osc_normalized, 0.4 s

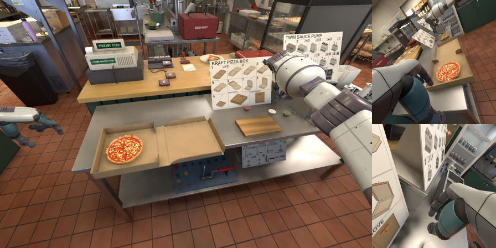R 868 -736 107, 1 -2 -100, 0 -100 2, 15, tips 21 40 153, 34 75 155, 9 76 154. L 686 431 176, 5 -13 -99, -36 92 -14, 51, tips 21 -9 153, 21 -106 154, 8 -54 93. Base. Head -11 42. Camera 186 -17 610, 72 -15 -67, -20 -98 0

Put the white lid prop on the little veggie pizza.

[-0.137, 0.091, -0.012, 0.000, -0.001, 0.348, 0.38, -0.002, -0.073, -0.001, 0.000, 0.074, 0.000, 0.000, 0.076, 0.000, 0.000, 0.000, 0.000, 0.000, 0.000, 0.000, 0.14, 0.000, 0.000, 0.000, 0.000, 0.000, 0.000, 0.000, 0.000, 0.000, 0.000, 0.000, 0.000, 0.000, 0.000]
